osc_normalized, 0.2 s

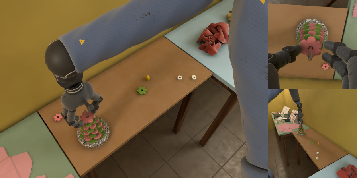R 611 -553 178, -1 -1 -100, 68 73 -1, 45, tips 0 -35 177, 15 33 178, -15 33 178. Base. Camera 378 -192 893, 8 -57 -82, -99 -13 0

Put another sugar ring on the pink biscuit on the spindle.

[0.000, 0.000, 0.088, 0.000, 0.000, 0.000, 0.40, 0.000, 0.000, 0.000, 0.000, 0.000, 0.000, 0.000, 0.000, 0.000, 0.000, 0.000, 0.000]
